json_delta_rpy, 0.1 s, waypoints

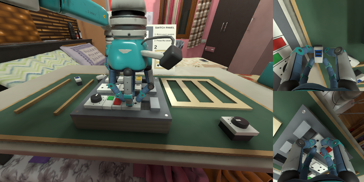R 352 81 79, 1 0 -100, -19 98 0, 20, tips 0 -17 123, 17 0 123, 0 17 123, -17 0 123. L 645 259 48, 4 1 -100, -76 -64 -4, 29, tips 0 22 122, 22 0 122, 0 -21 123, -22 0 123. Camera 163 21 210, 84 21 -50, 24 -97 0

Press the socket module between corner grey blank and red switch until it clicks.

{"right": {"position": {"x": 0.0, "y": -0.3, "z": -19.0}, "rotation": {"roll": -0.1, "pitch": 0.3, "yaw": 0.0}, "grip": 0.15, "thumb": {"thumb_x": 0.0, "thumb_y": 0.7, "thumb_z": 0.8}, "index": {"index_x": 0.3, "index_y": 0.0, "index_z": 0.7}, "middle": {"middle_x": 0.0, "middle_y": 0.8, "middle_z": 0.9}, "ring": {"ring_x": 0.1, "ring_y": 0.0, "ring_z": 0.8}}, "left": {"position": {"x": 0.1, "y": -0.2, "z": 15.0}, "rotation": {"roll": -0.1, "pitch": 0.1, "yaw": -0.1}, "grip": 0.12, "thumb": {"thumb_x": 0.0, "thumb_y": -8.0, "thumb_z": -3.0}, "index": {"index_x": -10.2, "index_y": 0.0, "index_z": -3.9}, "middle": {"middle_x": 0.0, "middle_y": 13.0, "middle_z": -5.0}, "ring": {"ring_x": 13.0, "ring_y": 0.0, "ring_z": -5.0}}}
